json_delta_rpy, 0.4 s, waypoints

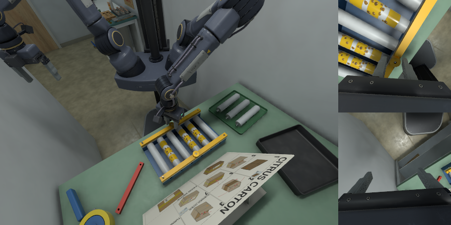R 341 -392 1129, 0 0 -100, 0 100 0, 110. L 413 90 878, 0 0 -100, -55 -83 0, 36. Base. Camera 810 135 1454, -63 -8 -78, -1 100 -9

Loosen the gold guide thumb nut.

{"right": {"position": {"x": 0.0, "y": -0.1, "z": 0.0}, "rotation": {"roll": 0.0, "pitch": -0.1, "yaw": 0.0}}, "left": {"position": {"x": -0.1, "y": 0.5, "z": -0.5}, "rotation": {"roll": 0.0, "pitch": -0.1, "yaw": -0.2}, "grip": 0.00}}
